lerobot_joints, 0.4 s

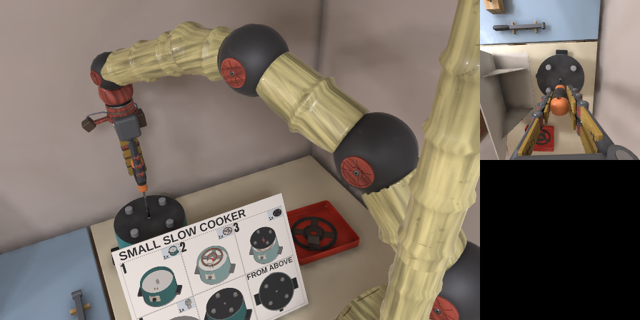R joints -22 41 16 55 -2 69 117, 731 275 299, -1 -4 -100, 100 -6 -1, 31. Torso joints 273. Base. Camera -181 456 976, 71 -37 -59, -48 -87 -4
{"j1.pos": -22.1, "j2.pos": 40.6, "j3.pos": 16.4, "j4.pos": 55.5, "j5.pos": -2.2, "j6.pos": 68.9, "j7.pos": 116.6, "grip.pos": 23, "t1.pos": 272.7, "forward.pos": 0.0, "left.pos": 0.0, "turn_left.pos": 0.0}

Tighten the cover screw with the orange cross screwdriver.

{"j1.pos": -21.6, "j2.pos": 41.0, "j3.pos": 16.4, "j4.pos": 55.1, "j5.pos": -0.9, "j6.pos": 69.1, "j7.pos": 146.1, "grip.pos": 16, "t1.pos": 272.6, "forward.pos": 0.1, "left.pos": 0.0, "turn_left.pos": 0.0}
